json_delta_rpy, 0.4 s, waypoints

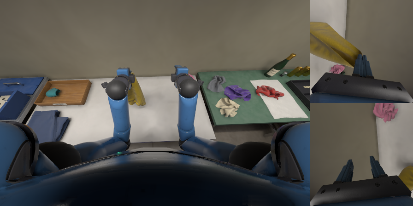R 542 -124 441, 88 3 -47, -47 -1 -88, 50. L 528 145 446, 88 2 -47, 47 2 88, 2. Base. Head 0 60. Camera 97 0 861, 50 0 -87, 0 -100 0

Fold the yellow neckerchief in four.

{"right": {"position": {"x": 1.1, "y": -17.5, "z": -18.4}, "rotation": {"roll": 6.5, "pitch": 0.6, "yaw": -1.7}}, "left": {"position": {"x": 19.7, "y": -9.7, "z": 22.7}, "rotation": {"roll": -0.8, "pitch": -1.9, "yaw": -2.6}, "grip": 0.00}, "base": {"forward": 0.0, "left": 0.1, "turn_left": 0.0}}
